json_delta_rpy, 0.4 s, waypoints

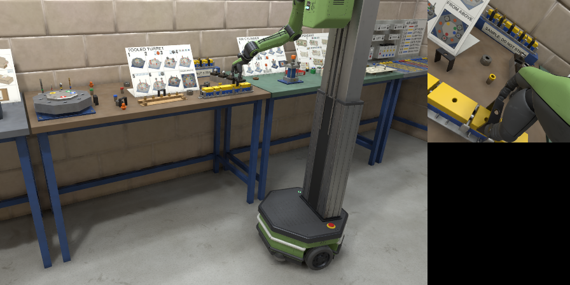R 305 -465 958, 4 -1 -100, 24 -97 2, 26, tips 17 18 124, 18 75 126, 6 45 62, -10 43 56. Base. Camera 1030 1537 1472, -26 -87 -41, -96 27 3

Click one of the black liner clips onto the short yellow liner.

{"arm": {"position": {"x": -0.2, "y": -0.6, "z": -10.3}, "rotation": {"roll": 0.7, "pitch": 0.2, "yaw": 0.0}, "grip": 0.11, "thumb": {"thumb_x": 2.4, "thumb_y": 31.9, "thumb_z": -9.0}, "index": {"index_x": 1.5, "index_y": -31.1, "index_z": -10.1}, "middle": {"middle_x": 0.0, "middle_y": 0.0, "middle_z": -0.1}, "ring": {"ring_x": 0.0, "ring_y": 0.0, "ring_z": -0.1}}}
